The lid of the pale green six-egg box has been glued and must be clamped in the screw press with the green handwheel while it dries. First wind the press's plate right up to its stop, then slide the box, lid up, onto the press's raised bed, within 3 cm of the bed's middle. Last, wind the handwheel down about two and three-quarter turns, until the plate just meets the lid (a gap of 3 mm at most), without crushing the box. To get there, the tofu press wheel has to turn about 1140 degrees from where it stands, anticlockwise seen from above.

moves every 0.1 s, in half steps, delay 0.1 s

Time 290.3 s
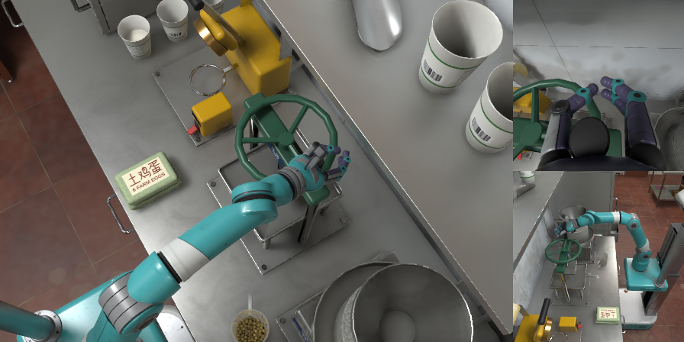C567 R542753366573537558562500422003t500492621i510509623m490509623e447741292

R538496605513492482500
R510494611515490481500
R483494610515486484500
R453496605512484489500
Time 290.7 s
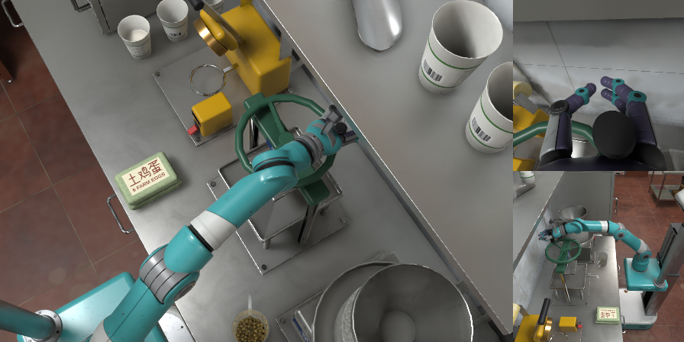C567 R549752388572523565567500426005t500490622i510510623m490509623e460755307

R426494591506484494500
R407496572498482499500
R397500551493482503500
R391502530489482510500
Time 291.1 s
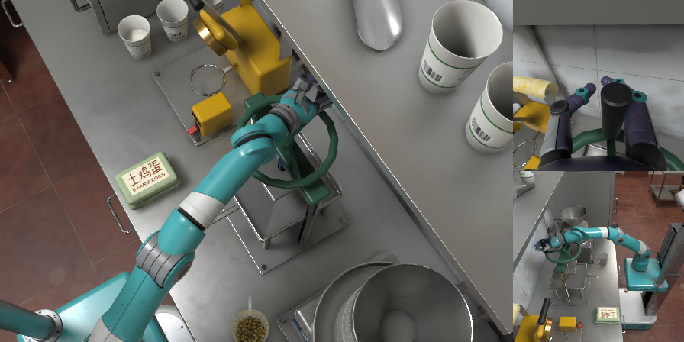C567 R532752406564520574576500435006t500490622i510510623m490510623e457759314

R389502508485482512500m500499500
R388504486484484511500m500498500
R394506461484486511500
R405504440486488510500
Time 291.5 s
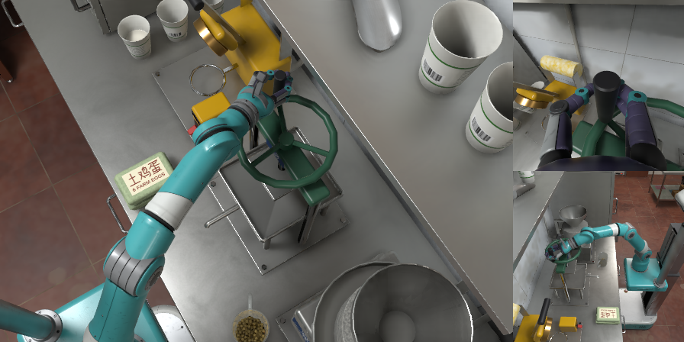C567 R509753406553532579583500445007t500490622i510510623m490512624e445748308

R423502420490494508500m500496499
R444502405491498506500m500495498
R469502395492504505500m500494498
R498502390496510502500
